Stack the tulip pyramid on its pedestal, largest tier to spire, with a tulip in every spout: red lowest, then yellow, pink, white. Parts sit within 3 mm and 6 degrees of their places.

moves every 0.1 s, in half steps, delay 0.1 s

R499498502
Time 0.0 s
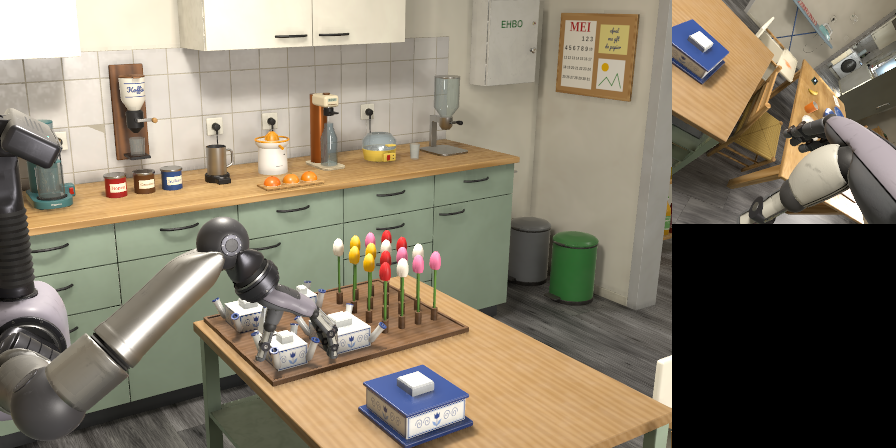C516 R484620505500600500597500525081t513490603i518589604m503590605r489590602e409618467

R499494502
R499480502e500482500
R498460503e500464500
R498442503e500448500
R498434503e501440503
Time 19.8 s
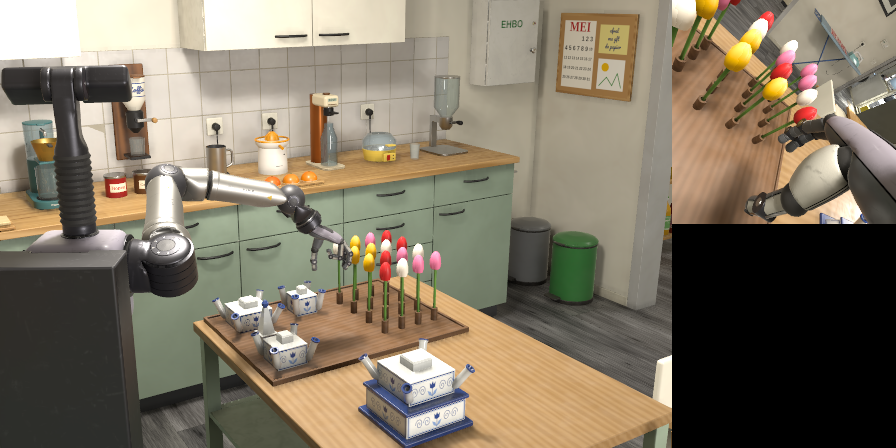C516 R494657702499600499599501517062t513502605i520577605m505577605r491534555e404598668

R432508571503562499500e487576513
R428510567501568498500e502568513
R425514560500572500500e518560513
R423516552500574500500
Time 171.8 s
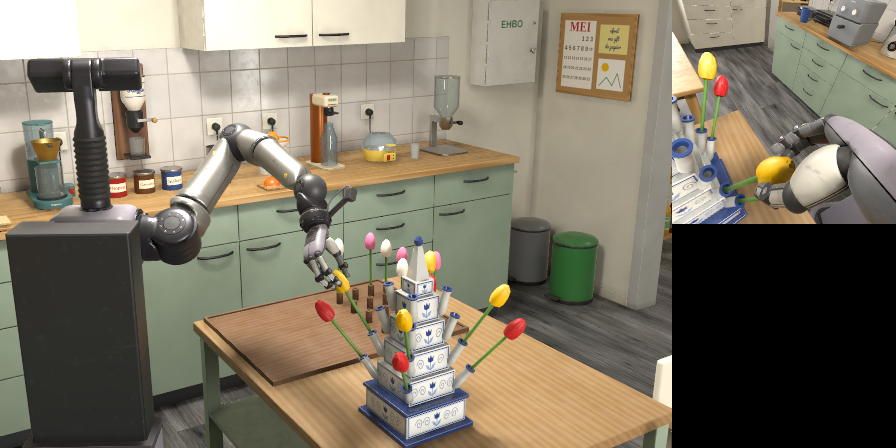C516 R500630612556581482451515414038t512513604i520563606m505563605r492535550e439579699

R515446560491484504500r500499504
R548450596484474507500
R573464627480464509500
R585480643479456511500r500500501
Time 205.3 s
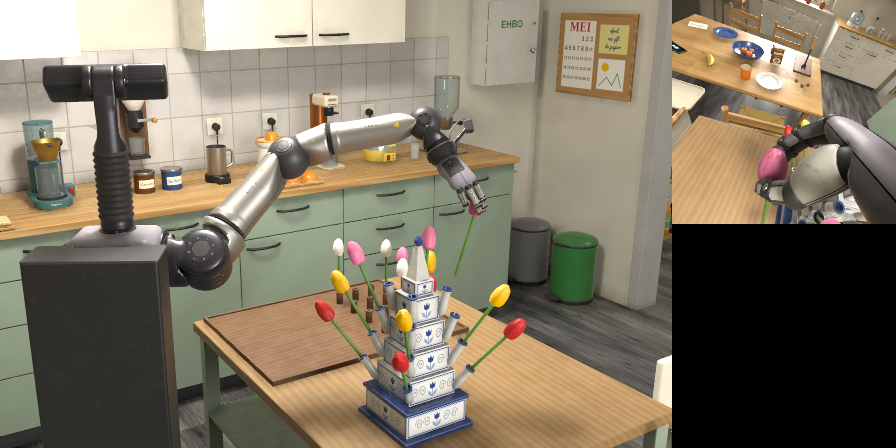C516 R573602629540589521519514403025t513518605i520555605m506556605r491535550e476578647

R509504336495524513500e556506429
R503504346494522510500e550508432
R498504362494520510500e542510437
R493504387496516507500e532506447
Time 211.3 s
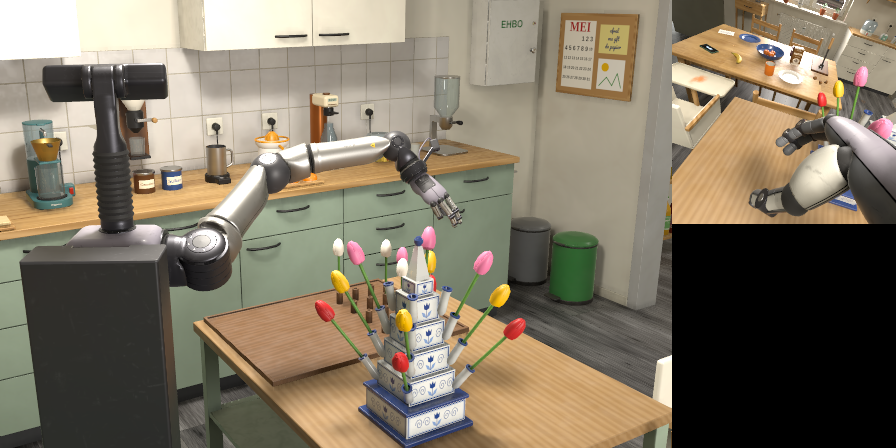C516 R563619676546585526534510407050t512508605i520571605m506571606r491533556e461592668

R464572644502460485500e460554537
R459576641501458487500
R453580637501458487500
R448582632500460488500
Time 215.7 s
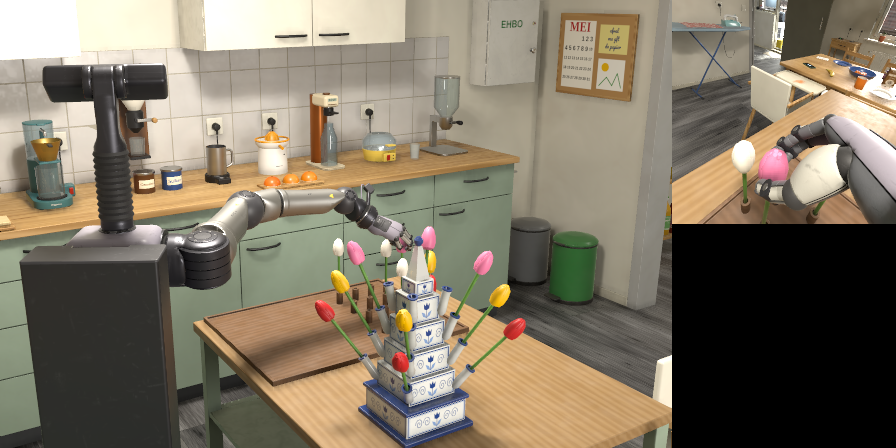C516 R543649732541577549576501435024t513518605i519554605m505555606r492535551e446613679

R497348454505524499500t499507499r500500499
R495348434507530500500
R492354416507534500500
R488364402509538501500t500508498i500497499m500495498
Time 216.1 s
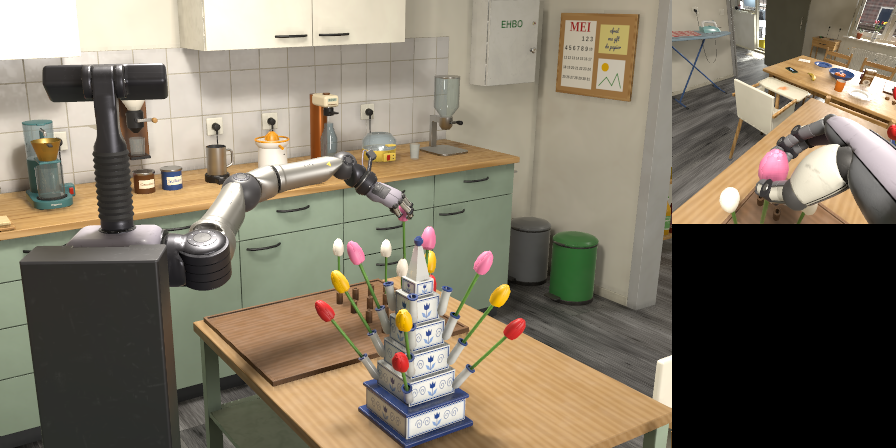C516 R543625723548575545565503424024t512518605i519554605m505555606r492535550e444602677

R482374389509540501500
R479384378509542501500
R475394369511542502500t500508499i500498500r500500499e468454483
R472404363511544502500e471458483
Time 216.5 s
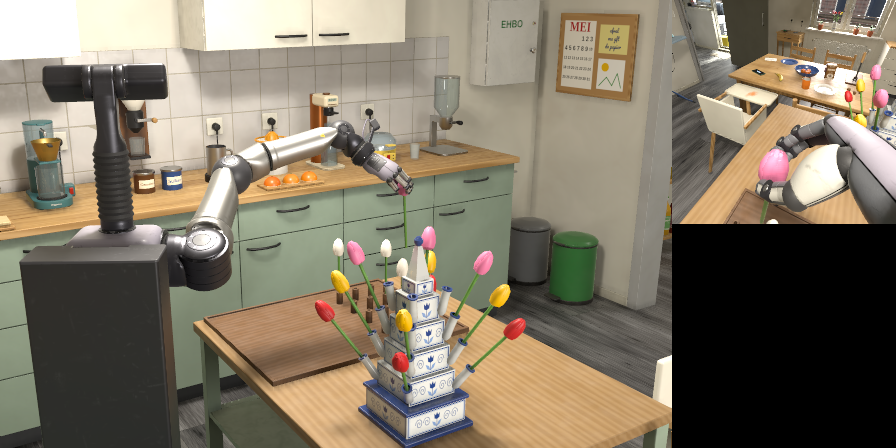C516 R540605704557573537547508412024t512518604i520554605m506555606r492535550e439592674

R468416358511546504500e472460481
R466424354511546504500e477462480
R463432350511548504500
R463440348513548505500
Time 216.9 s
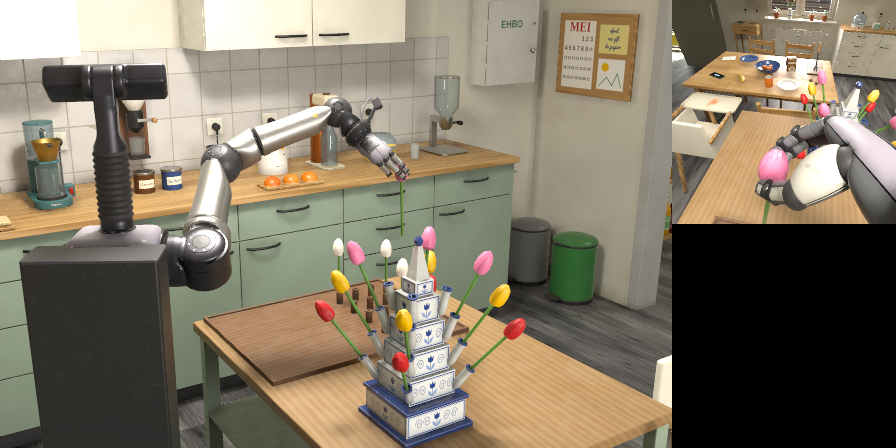C516 R536592680564572526523515404024t512518605i520554606m506555606r492535549e434585671

R460448344512548507500
R459456341512546507500
R459464341512546507500
R459470341512546507500
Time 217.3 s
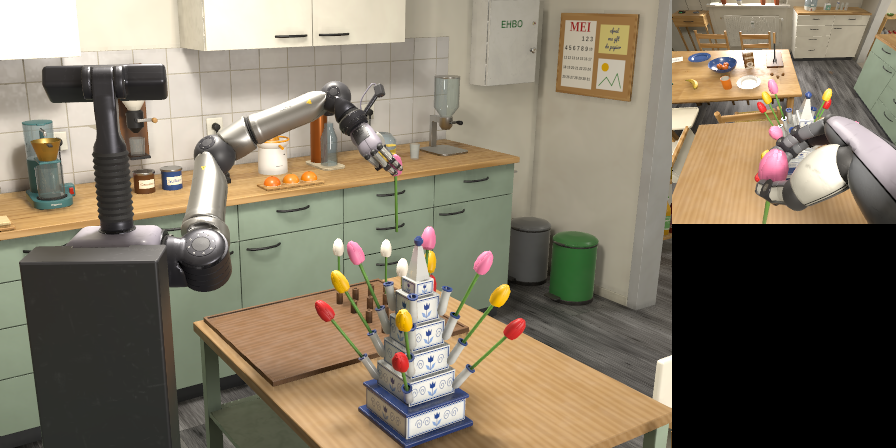C516 R530584654566573515497523403024t512518605i520554606m506555606r492535549e432579667

R460478339512544507500
R461486338513544510500e519470476
R465494335513542510500
R470500336513540510500
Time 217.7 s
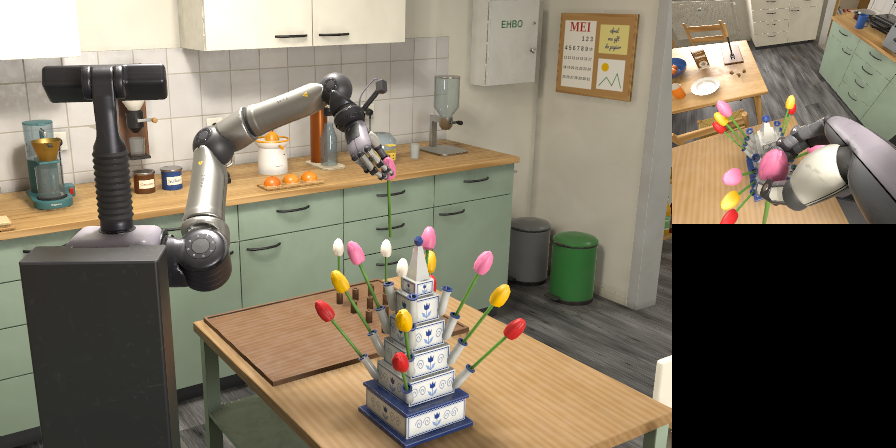C516 R524582628565576504472529409024t512518605i520554606m506555606r492535549e434574662

R473508338511538509500
R476516337511536509500
R483526336508534510500
R492534337508530510500
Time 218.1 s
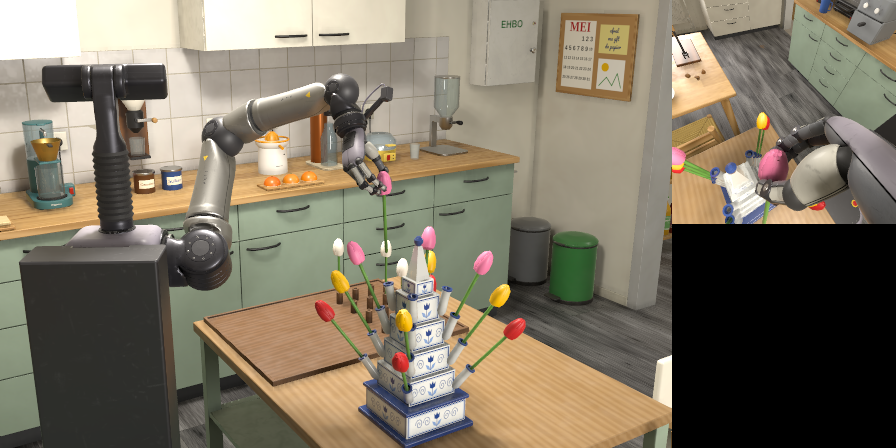C516 R521583604562579497455533417024t512518605i520554606m506555606r492535549e439569658

R505546343508528510500
R517558350508522507500
R528568370504516505500
R534572399
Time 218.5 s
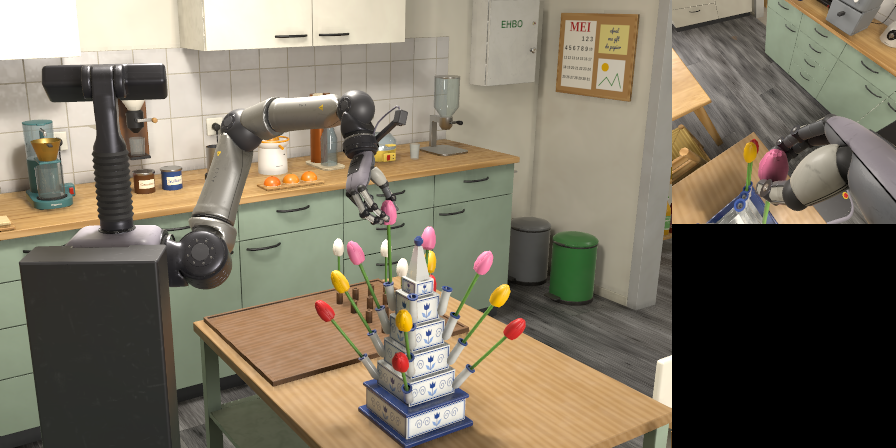C516 R523593576556582493440534427024t512518605i520554606m506555606r492535549e454563644

R535566433500504500500
R529556463
R520544486
R510530499
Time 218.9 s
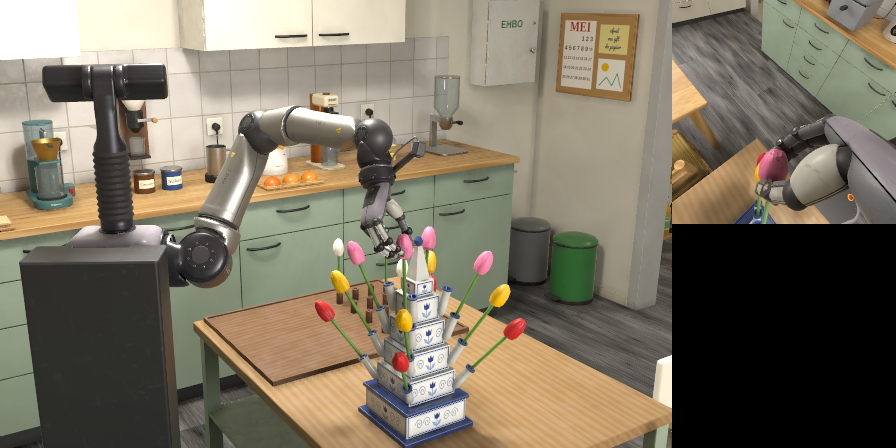C516 R528603567556583492439534428024t512518605i520554606m506555606r492535549e462563639

R505520503
hold
hold
Rt501508499m499494498
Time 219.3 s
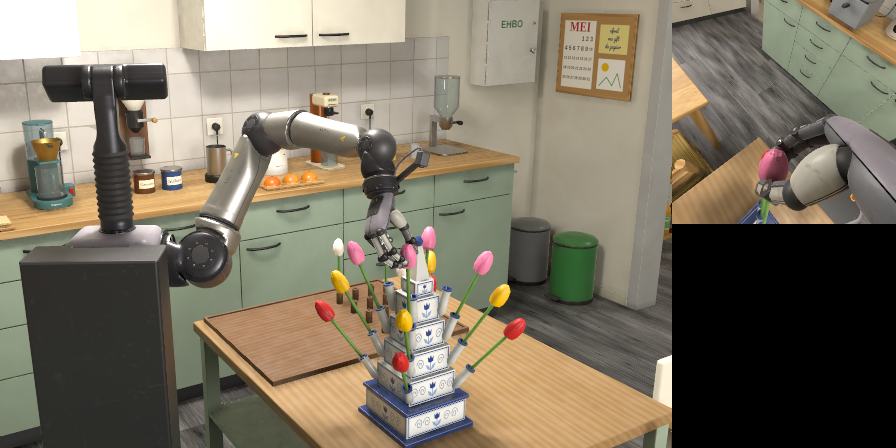C516 R529606567556582492439534428024t512518605i520554606m506555606r492535549e463564640

hold
hold
hold
hold
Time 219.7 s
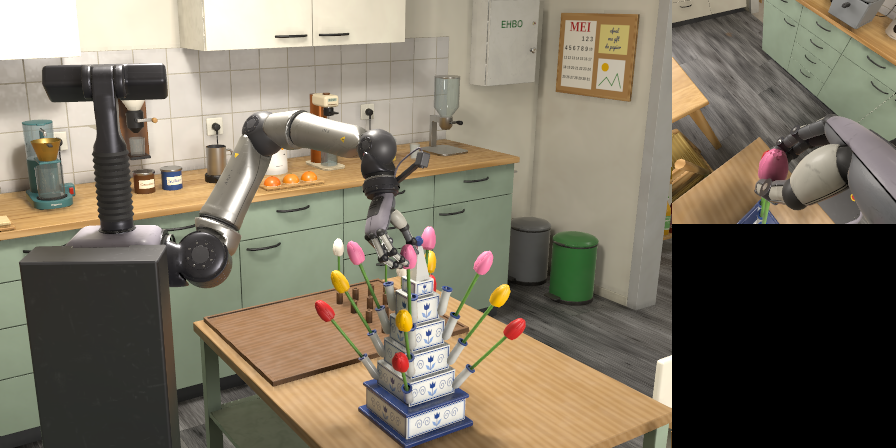C516 R529606567556582492439534428024t513518605i520554606m505555605r492535549e463564640

R495498504
hold
hold
hold
hold
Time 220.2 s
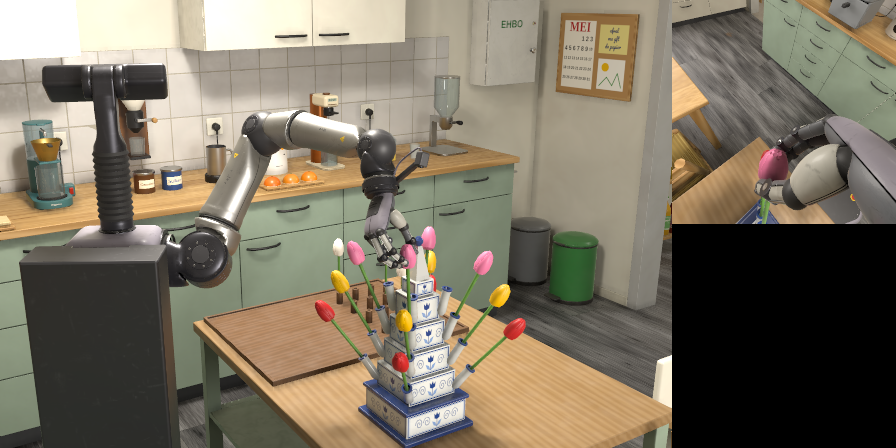C516 R529606567556582492439534428024t513518605i520554606m505555605r492535549e462564640

R498502503499502497500
R497508505500502496500
R498516508
R498524511
R501532514
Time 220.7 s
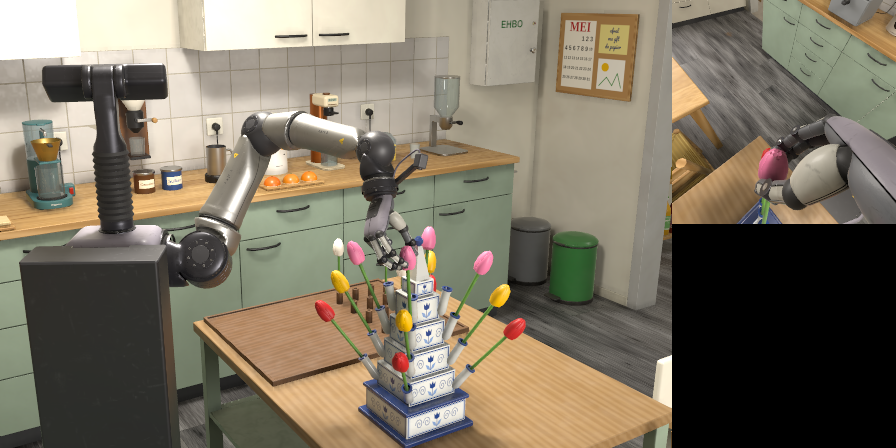C516 R529607568557581491439535429024t513518605i520554606m505555605r492535549e462565641

R501538517
R501540517
R500538516t499508498
R501534514
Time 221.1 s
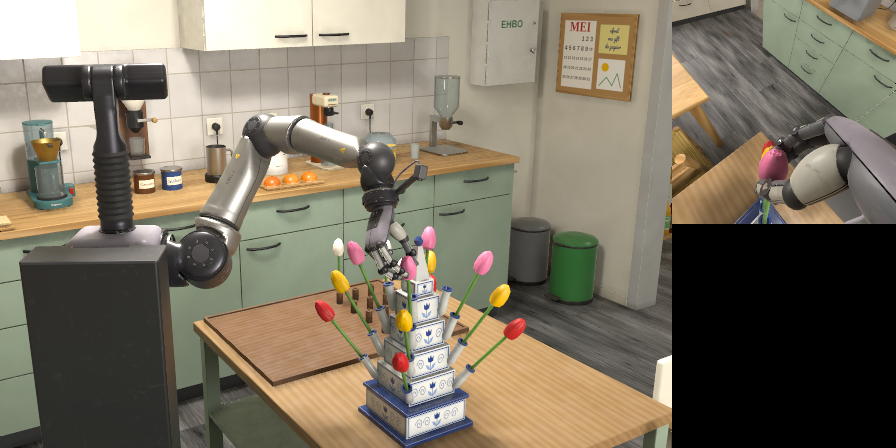C516 R530614571558581491439535429024t513518605i520554606m505555605r492535549e463566643

R500526512
R500516507
hold
hold
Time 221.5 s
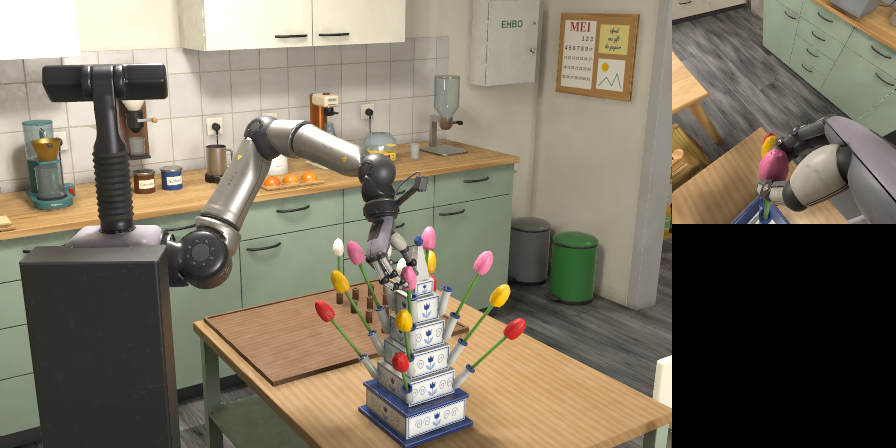C516 R530618572558581491439535429024t512518604i520554606m505555605r492535549e463567645

hold
hold
Rt500506500m500496499
R499500502t500502500i500499500m500499500
R497498501t500499500i500501500m500501500
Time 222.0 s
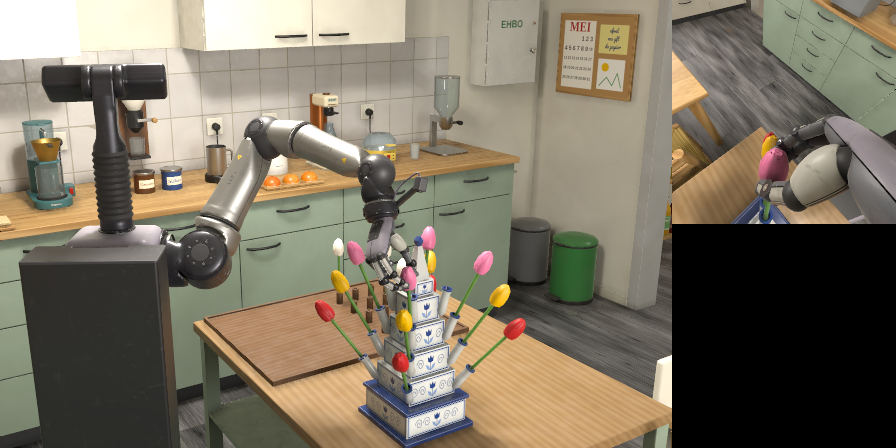C516 R530618572558581491439535429024t513518605i520554606m505555605r492535549e463567645

R498494499t500498500i500502500m500502500
R495478492t500497500i500504500m500504500
R494460487t500496500i500505500m500505500
R494446487498498499500t500489500i500515500m500513500r500499503
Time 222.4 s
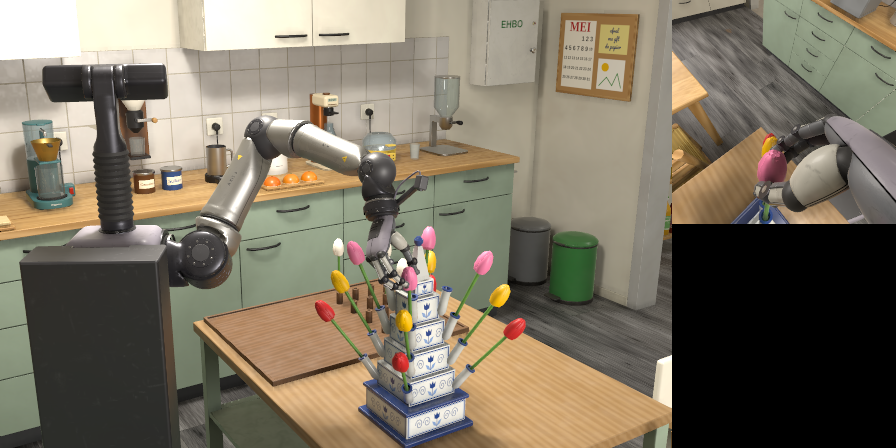C516 R530615571557581491439535429031t513514605i520557606m505559606r492535549e463566644

R500438500496492495500t500492500m500512500r500499504
R519434539492482493500t500496500r500499505
R539430583490472489500
R553436622488462486500r500500502
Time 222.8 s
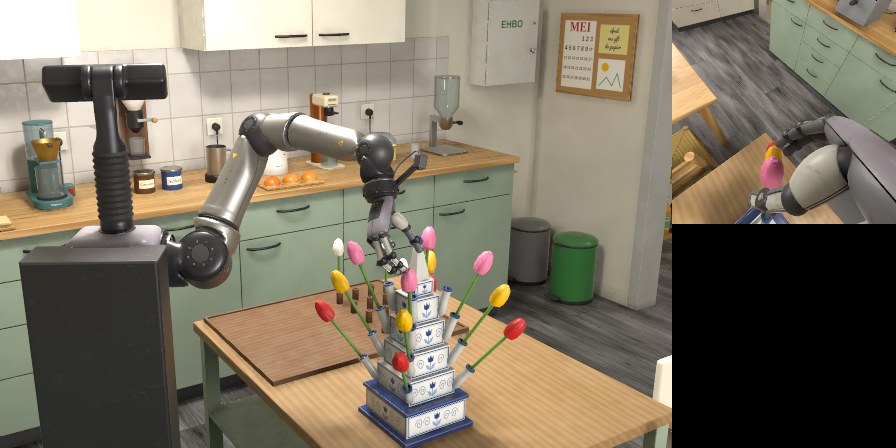C516 R531607573560580493444535425050t513507605i520570606m505570606r492533554e461565643

R560446645486458485500
R559460656484454484500
R557474659484452484500
R553486662486448485500
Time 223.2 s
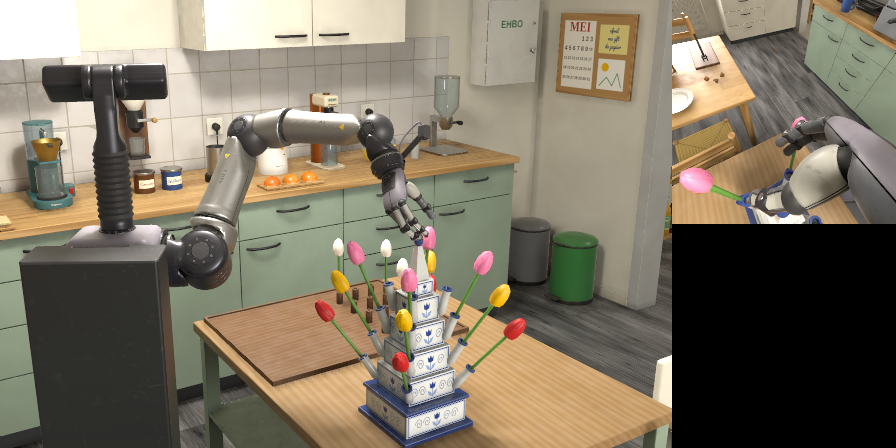C516 R543598600568573503470531410050t513508605i520570606m505571606r492534555e452568653

R549496664486446485500
R545506666487446483500
R541514666486444485500
R538524667486444485500
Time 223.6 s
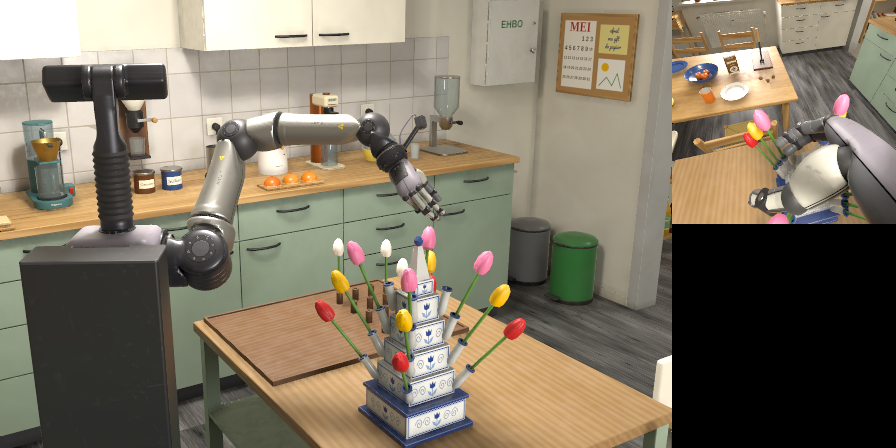C516 R551598627571568518501524403050t513508605i520570606m505571606r492534555e446571659

R534532667486444485500
R529540663488444486500
R525546661488442488500
R521554661488444488500
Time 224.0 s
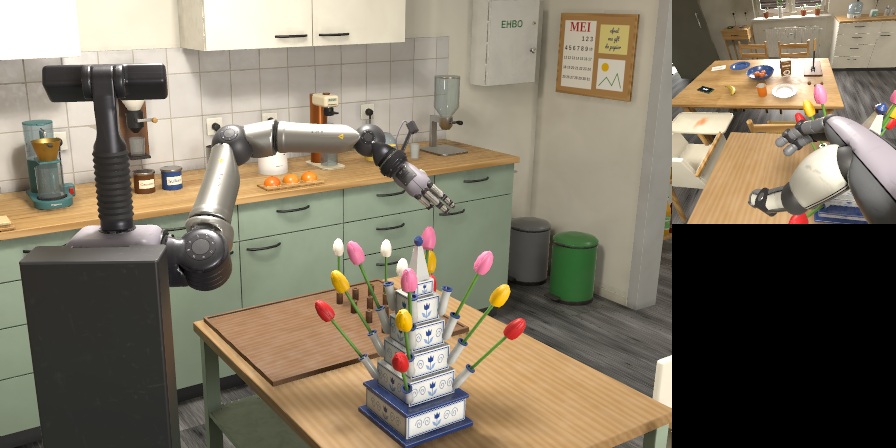C516 R556603652569565532529516406050t513508605i520570606m505571606r492534555e443574662

R517560659489444491500
R514568657489446491500
R509572654491446492500
R505576652491448495500
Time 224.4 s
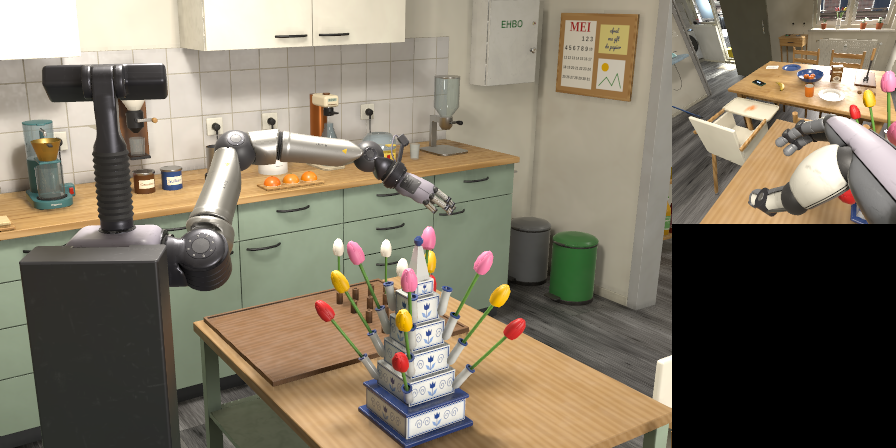C516 R559615682558565550560507421050t513508605i520570606m505571606r492534555e445579666

R502580650493450496500
R497584647493452496500
R493590645493454496500
R491594641494458499500
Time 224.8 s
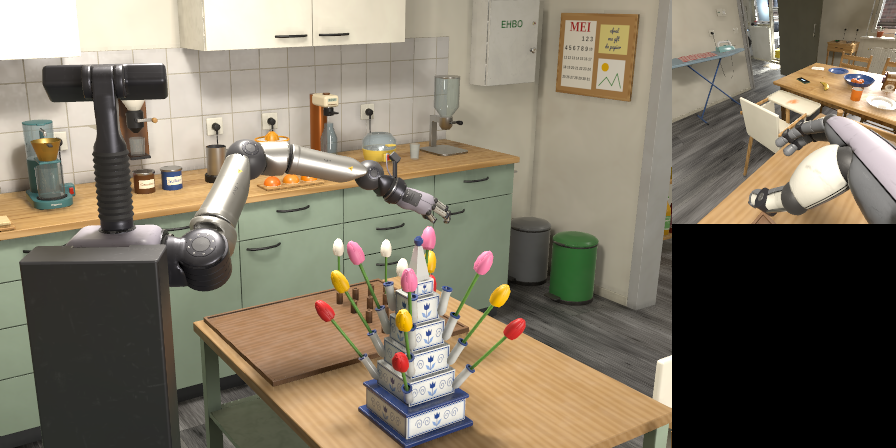C516 R559629707544566560580502440050t513508605i520570606m505571606r492534555e451585669

R487596636494460499500
R484592625496464500500
R482586613496468500500
R483576592497474501500
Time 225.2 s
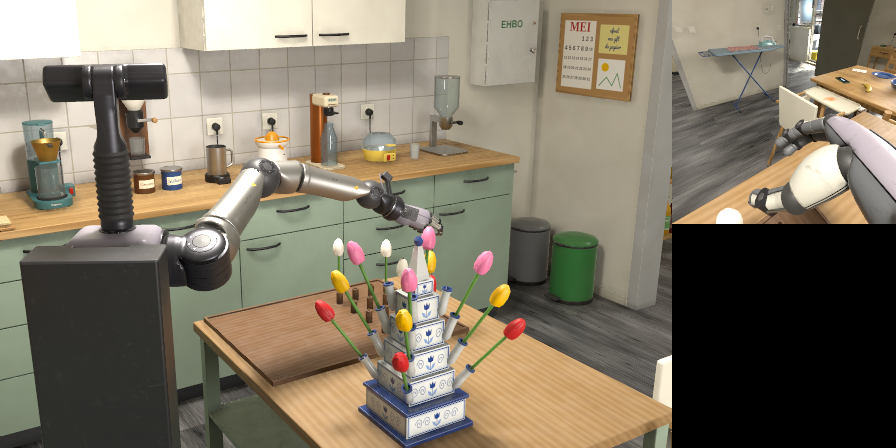C516 R557643727532568565590500456050t513508605i520570606m505571606r492534555e456594672

R484564570497480501500
R491544543500486500500
R493526524
hold
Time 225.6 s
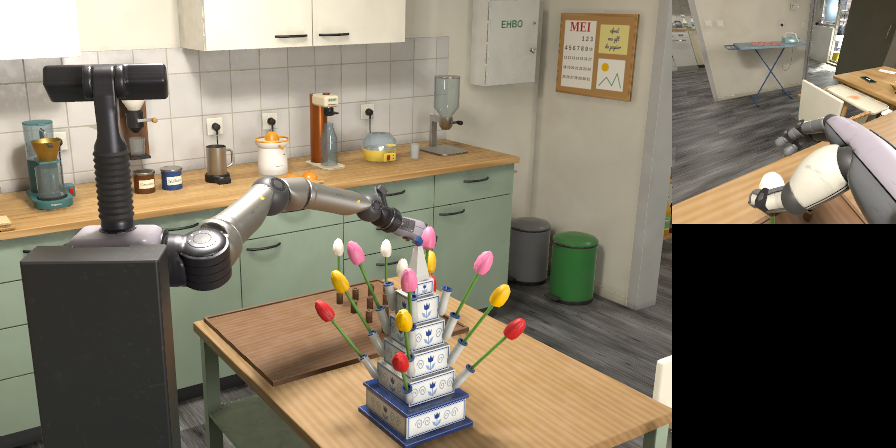C516 R554653738525569568594500466050t513508605i520570606m505571606r492534555e462606673

R497502501500498500500
hold
hold
hold
